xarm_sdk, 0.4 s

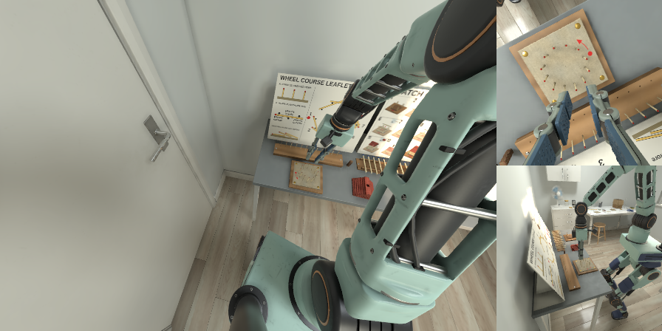R 453 121 107, -2 11 -99, -6 99 11, 24. Camera -19 168 649, 48 26 -84, 47 -88 0
arm.set_servo_cartesian([453.5, 121.0, 106.6, 173.8, -1.0, -176.3])
arm.set_gripper_position(148)

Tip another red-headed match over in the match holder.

arm.set_servo_cartesian([498.0, 75.1, 103.2, 161.5, 8.4, -140.7])
